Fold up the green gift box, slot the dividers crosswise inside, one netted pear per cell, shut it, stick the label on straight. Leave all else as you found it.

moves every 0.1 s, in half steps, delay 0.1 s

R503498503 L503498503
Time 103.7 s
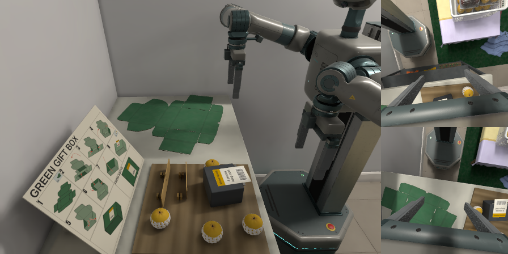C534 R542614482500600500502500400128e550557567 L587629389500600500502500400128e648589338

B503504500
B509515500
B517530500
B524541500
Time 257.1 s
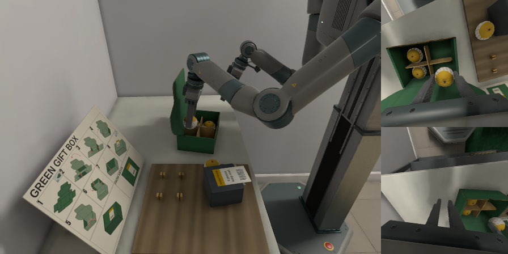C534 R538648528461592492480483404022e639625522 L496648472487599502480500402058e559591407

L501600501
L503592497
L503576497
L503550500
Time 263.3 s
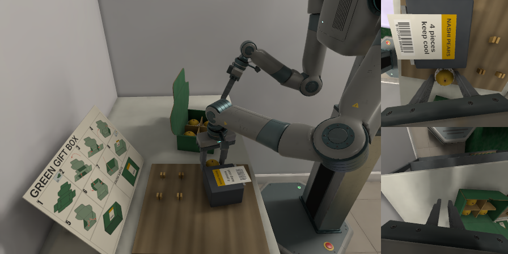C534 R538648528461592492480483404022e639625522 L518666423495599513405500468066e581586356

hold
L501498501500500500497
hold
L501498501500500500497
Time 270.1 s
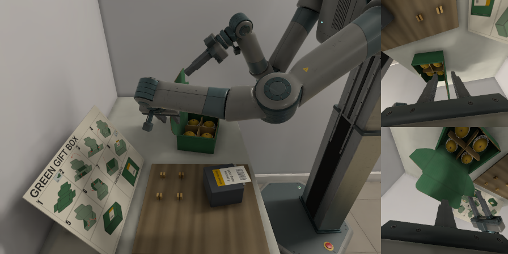C534 R489594479425566496524522405000e587611515 L480632451516576563402504520039e551571383

R424482435518480495500 L506518517499500501497
R456490462
R484496485504494498500 L504500504500500500497
hold
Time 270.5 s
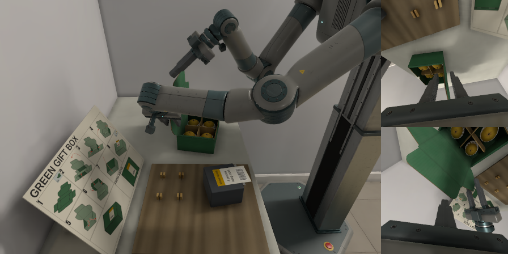C534 R479592471427569496532529410000e577604512 L480634452516576563402503520033e551572384

L504496504499500501497
hold
R503498503 L501498501500500500497
hold
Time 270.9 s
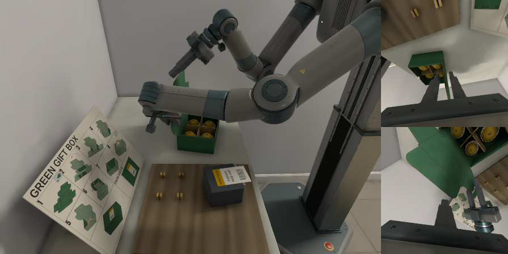C534 R479592471427568496533529410000e577604512 L480634453515576563402503520027e551572384

hold
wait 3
L504496504
R504496504
L504496504
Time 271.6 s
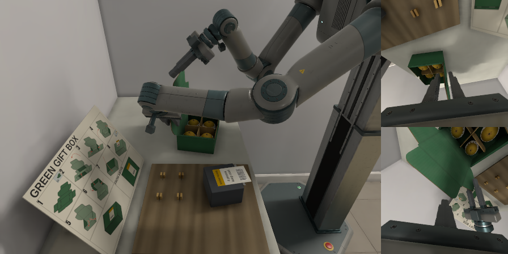C534 R479592471427568496533529410000e577604512 L480634453516576563402503520027e551572385

hold
R503498503
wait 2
R482534502496494483500 L501496501499502499473
R472562501493490469500 L501496499499506499500
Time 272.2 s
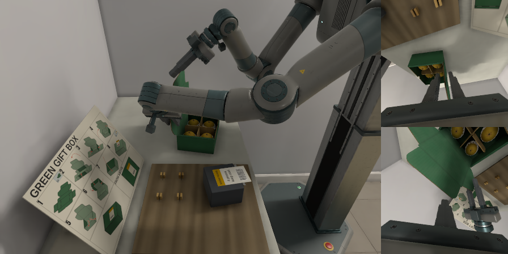C534 R479592471427569495533529410000e576604512 L481634453516576563402503520026e551572385

R500564497493492475500
R545542490497498494500 L501498501499504499500
R582526485502504515500e570552516
R596530482505508524500e578560539
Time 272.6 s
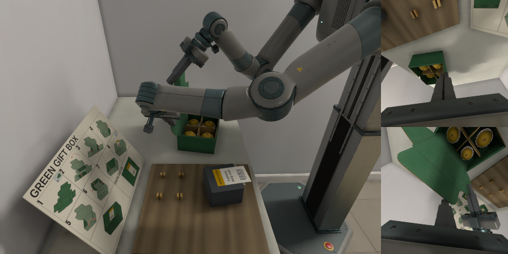C534 R480599470435575491538522410000e579606512 L480634453518576562403504523002e550571386

R590548482504504517500e570552542
R577564484500500500500e559540533
R558578488495494482500
R541586491493492475500
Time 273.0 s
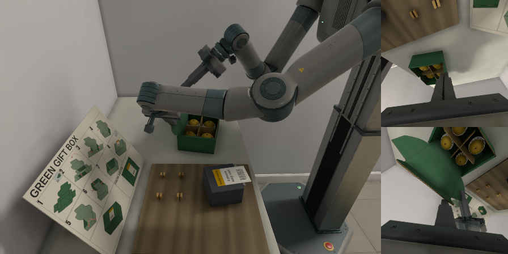C534 R493607468429570494534527410000e589613517 L481634453517576562403502524002e550571386

R520586496498498493500
R511576500504506520500
R540548501508508527500
R577518505508504521500
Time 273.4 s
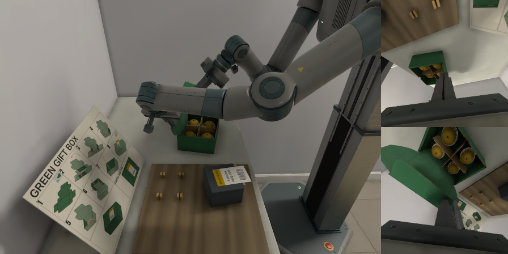C534 R495620467430571494534526410000e598617520 L480634453518576562403504523002e550571386

R584498542513502509500e573528524
R569496588520500502500e551522547
R546498630527500500500
R534500649531500499500
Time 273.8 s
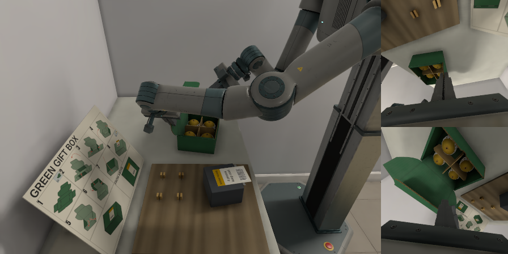C534 R506621471426567499532534411000e607621524 L480634453517576562403504523002e550571386

R524502650533502500500
R513500645531502499540 L503496503
R486502634524502500540
R458502622516502501540
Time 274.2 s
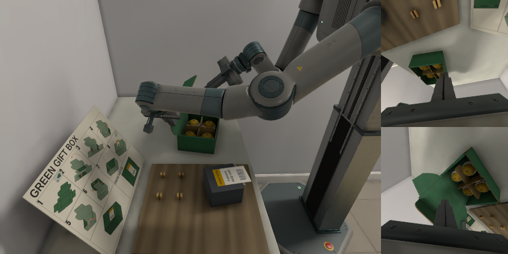C534 R510621497426566511532549419031e610622542 L480634453518576562403504523002e550571387

R425504611507502501527e458480581
R410504597
R426502568501500501500
hold
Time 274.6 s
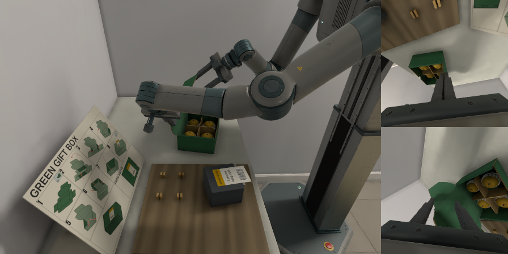C534 R499622514426565515531553421067e604619554 L480634453518576562403504523002e550571387

hold
hold
hold
hold
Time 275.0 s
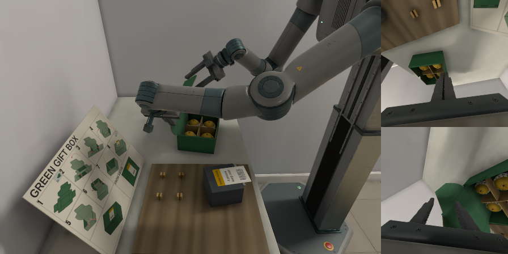C534 R495622517426565515531554422067e603619555 L480634453518576562403504523002e550571386

hold
hold
R501500499 L503498500
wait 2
L503498500
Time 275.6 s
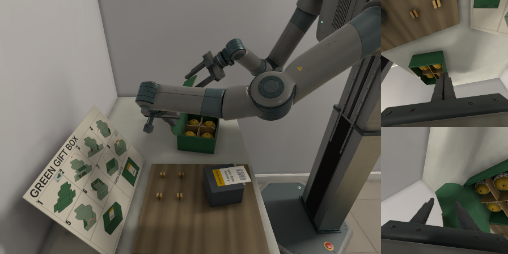C534 R495622517426565515531554422067e603619555 L480634453518576562403504523002e550571387

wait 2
R489512503499500501500 L503498500499504501506
R478526507496500504496 L504498498499502504500
R479528508489508509500 L510498498499486504500
R493518507479516511496 L515498498497462503500
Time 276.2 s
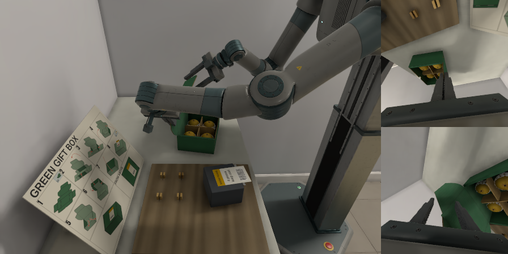C534 R493625517425564515530553421063e604619556 L480634453518576562403503524002e550572386

R506506500472522512500 L521498498497444503500
R513502495471526511496 L527498498499436501500
R511504494469526510500 L527498500499434501500
R511508494468526506496 L527498503499434499500
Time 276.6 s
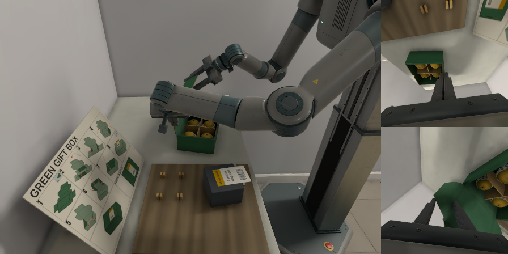C534 R493626518422561515517544412056e609621550 L483634452497577563400501495002e563580371

R512512492468524503500 L526500505499432499500
R514516491467524500496 L526500507500432500500
R515518489469524498500 L526500510500434500500
R518520487470524497496 L525500512500434500500
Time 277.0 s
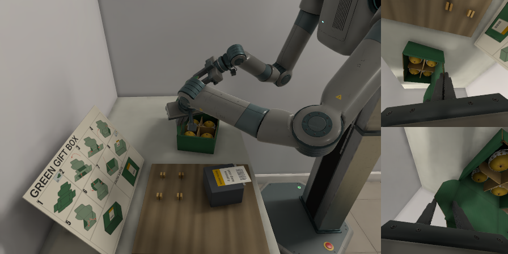C534 R495626517423562515504528404049e613623543 L487634453473577558409500458002e574586363

R523524483471522493500 L523500513500434500500
R528528482473520488496 L522500515501434501500
R530532479475520485500 L522500518501434501500
R530534479477520484496 L519500520503434503500
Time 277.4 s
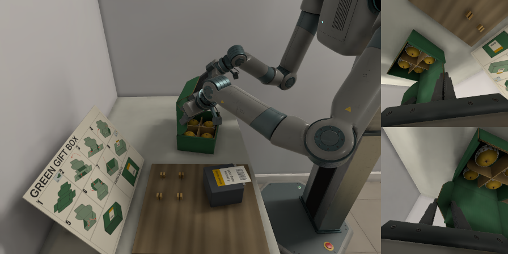C534 R498630514428567514494514401041e616624535 L490634455452576544431498428002e583595366

R527530476478518488500 L518500522503434503500
R525526476481516491496 L517502523504434504500
R518518478486514495500e507500469 L515502525506434503500
R512512481490512499496 L514500526506438503500
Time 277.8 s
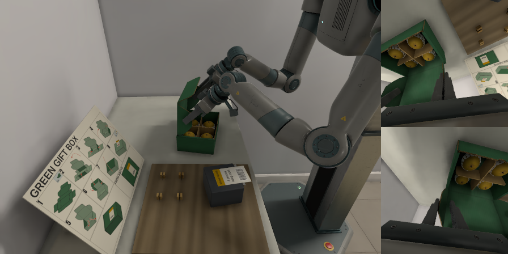C534 R502635511434574513485503401034e618624528 L493634457437574524463498407002e589607380

R508506488494510500500 L511500521504456501500
R507504495497510503496 L511502515504476504500
R513508498501508520500 L516510506505492518500
R522516496506506538496 L527518500507500537500
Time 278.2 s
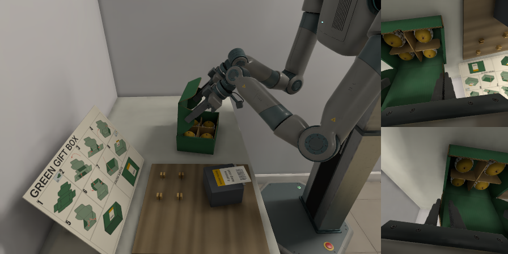C534 R503636509434574514479500402026e619624526 L494635459431572509486500401002e592612390

R534522496511502553500 L537524499509502552500e619536465
R538526494512500560496 L538530497509502558500
R534528493512498563500 L535534497511502559500
R529532492511498562496e608494510 L531536499511502559500
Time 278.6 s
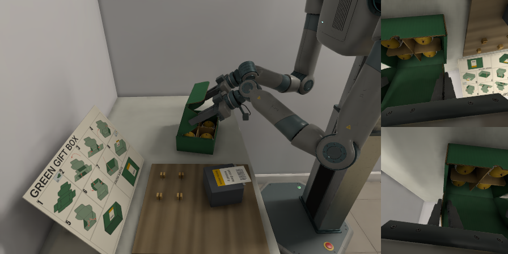C534 R507640509417553520476499403018e641626530 L498638458413549512487502401002e614618386

R524532492511498553500e575494510 L530536500509502549500e632534546
R519530491510498545496e542496520 L527536500506502541500
R515526492509498538500e511500535 L527544500506500535500e598524568
R511522491506496532497e496502540 L526552502505502527506e577518558
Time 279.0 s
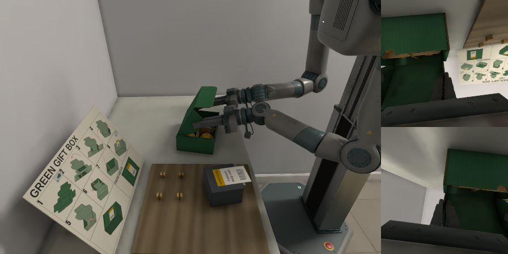C534 R511644508407528522477498403010e650625531 L500639458404524514486503401003e627622391

R507510498504498522500e490502532 L517534505503502514500
R503502500502498513497 L512522505
hold
hold
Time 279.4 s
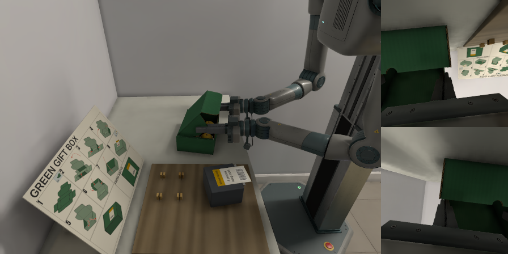C534 R512648507403514521479498402002e649625536 L503645457402509515486504401002e637624399

L506510505498502496506
hold
R500494503499502499506
hold
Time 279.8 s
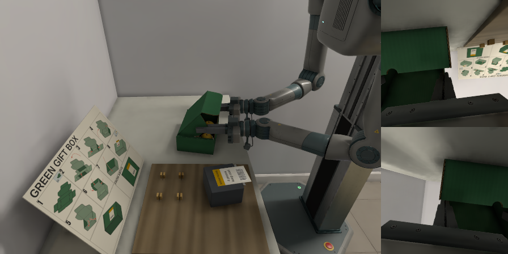C534 R512648507403513521479498402002e649625536 L503645457402510515485504401002e637624399

hold
hold
hold
L501498501500500500500
hold
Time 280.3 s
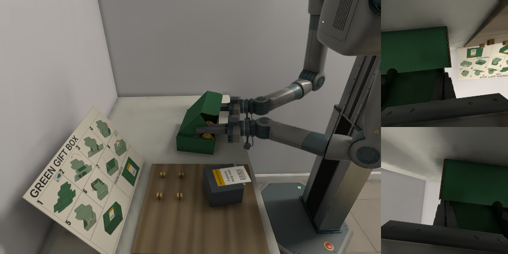C534 R512648507403514521479498402002e649625536 L503645457402511515486504401002e637624399

hold
hold
hold
L501498501500500500500
hold
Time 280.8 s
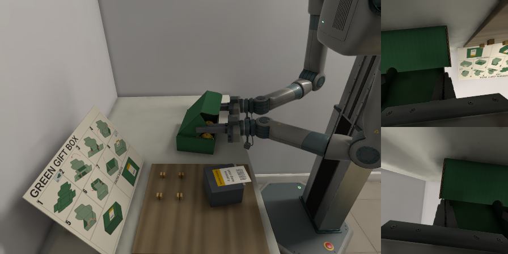C534 R512648507403515521479498402002e649625536 L503644457402511515486504401002e637624398

hold
R503498503
L501498501500500500514
hold
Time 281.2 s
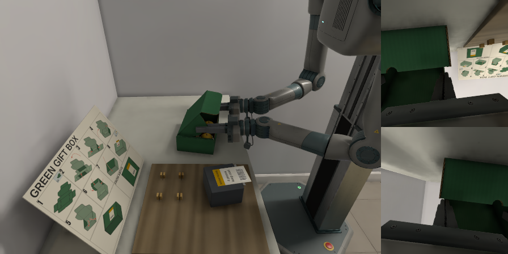C534 R512647507403515521479498402002e649625536 L503644457402511515486504401014e637624398

hold
hold
L520498499499502499500
L559494492496504496500
R503498503500500503500 L588490478491508492500
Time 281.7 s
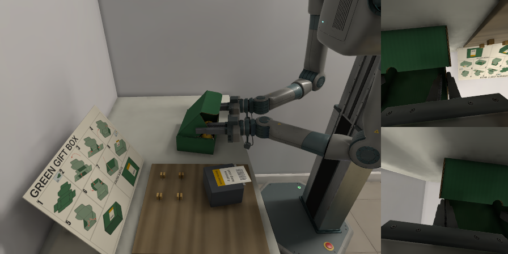C534 R512647507403515521479498402002e649625536 L504644457402512515485504401016e639624397

R503502503502500507500 L582480456484518488500e530466373
R504504501500502511500 L550466440475528485500e470440320
R503508500501502514500 L513452436470540483500
R503508500501500514500 L491440445464546480500
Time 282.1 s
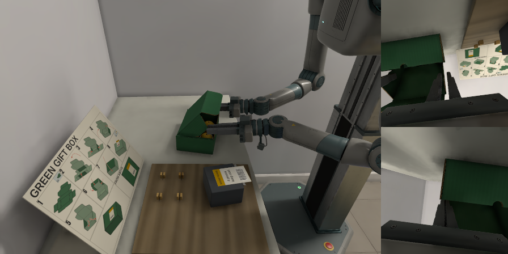C534 R512648507403511521479498402002e648625537 L515641451405520523476496403016e639617373

L484428464459548476500e335362304
L488418481456548473500e337358344
R501500501500500503500 L491412495455548472500e347362383
R501498501 L496410502456550471500e358368415
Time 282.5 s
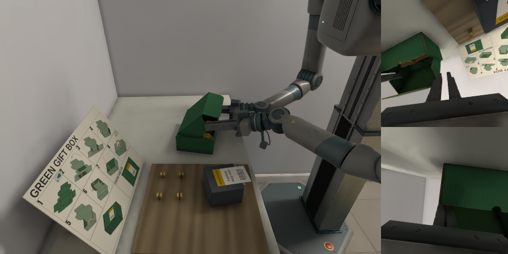C534 R512649507403507521478498402002e647625538 L513630445416538540451481415016e614596347

L498418514456552471536e366386450
L501436537455554469500e361406486
L507458561452556469500e348420520
L512480582451558468500e335430555
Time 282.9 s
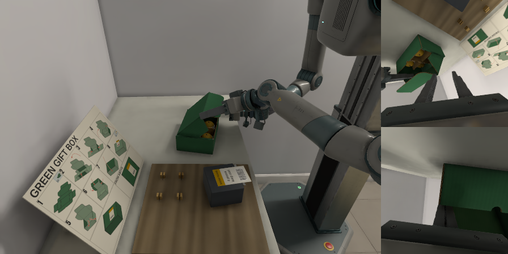C534 R512649507403507522478498402002e647625538 L512619447436560548427473437052e593581342

L514494591449558467500
L517502597449558467500
L515504596449558467500
L517506594451558468500
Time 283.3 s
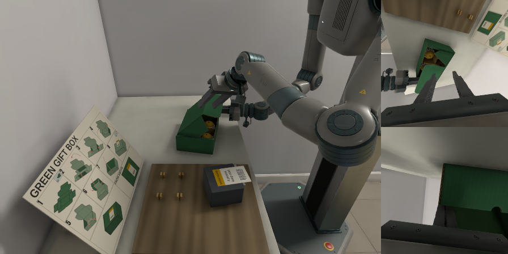C534 R512649507403507522478498402002e647625538 L513618461463582544408475471052e567571356

L515510587452554469500
L514522579458548472500
L511538565464540477500
L512554552471532481500
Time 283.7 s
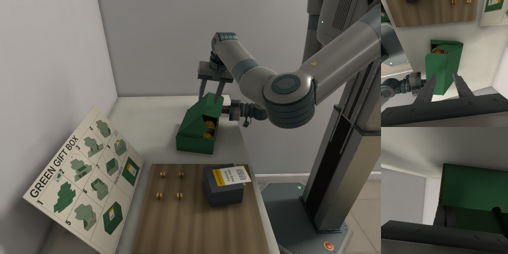C534 R512649507403507522478498402002e647625538 L515621475489595528401487504052e549564378

L509554538478524488500
L507538522
L503520511494506497500
hold
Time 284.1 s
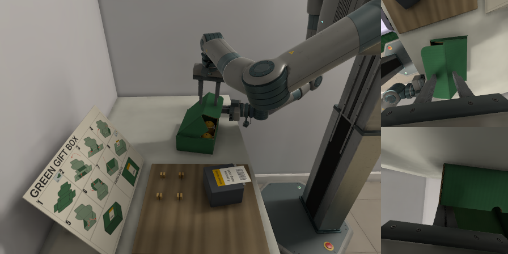C534 R512649507403507521478498402002e647625538 L516629481499598518402495518052e545564389

hold
L503500500
hold
hold
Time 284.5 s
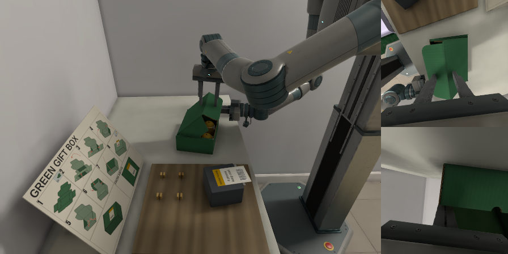C534 R512649507403507521478498402002e647625538 L516629481499598517402496518052e545564389

hold
R501496501 L501500499
hold
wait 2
R501496501499500501514
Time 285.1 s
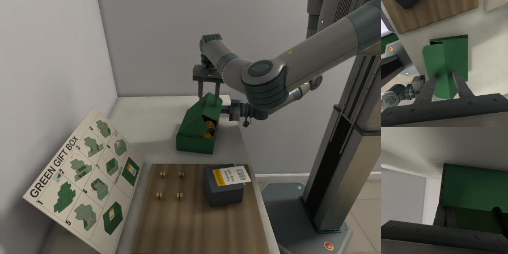C534 R512649507403507521478498402002e648625538 L516629481499598518402496518052e545564389

hold
hold
hold
R506498500
R531494493501500499500
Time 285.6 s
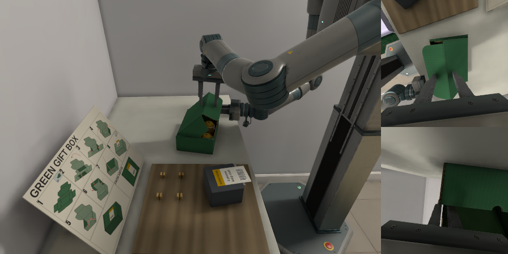C534 R512649507403506521478497402016e647625538 L516629481499598518402496518052e545564389

R560490485501500496500
R587486480501500493500
R595484479500500492500
R578488495499496480500
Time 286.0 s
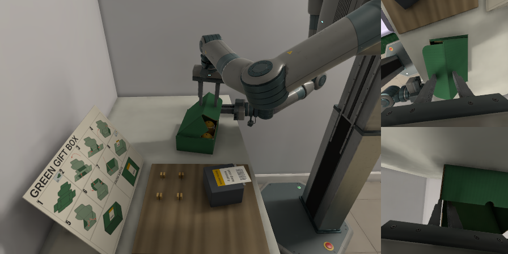C534 R521647505403509521479498402016e657624537 L516629481499598517402496518052e545564389

R550496516496494469500
R527500536494490459500
R514504540494488456500
R484506532496490466500
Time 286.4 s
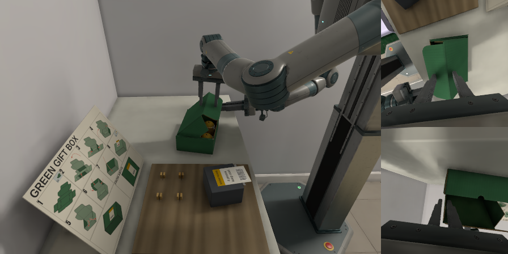C534 R529647507405526518481500402016e667621539 L516629481499598518402496518052e545564389

R454512520
R438526508e430518511
R444540505e438514503
R463536501e459510500
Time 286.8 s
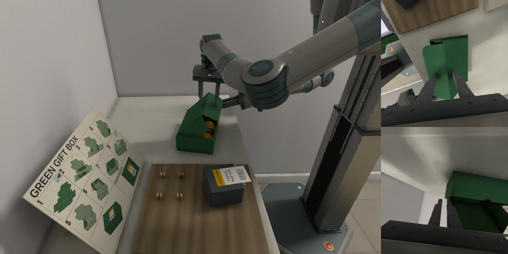C534 R523650511408537514485500401016e659623542 L516629481499598517402496518052e545564389

R482522499499500499500e477504498 L501498501
Re487502499
hold
hold
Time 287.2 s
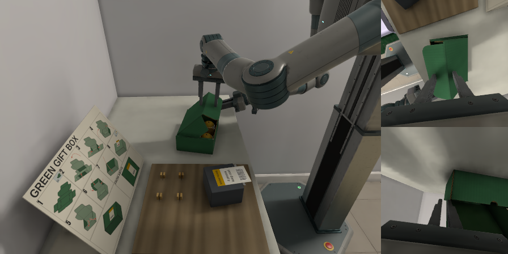C534 R519651511407535514485499401016e656624542 L517629481499598517402496518052e545564389

L499510499504502522500
L498518496507504545500
L501524496512504563500
L503524497514504570500
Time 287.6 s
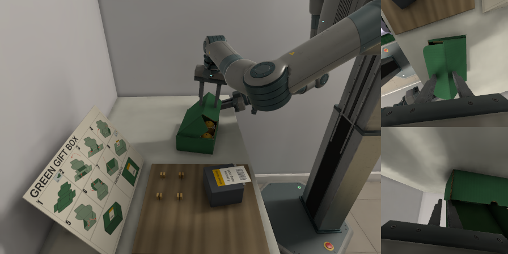C534 R519651511407535514485499401016e656624542 L516631480486597519403483519052e548567385

L504524498516502574500
R506518503 L503524500517502576500
L504526501517500576500
L504526501517500573500
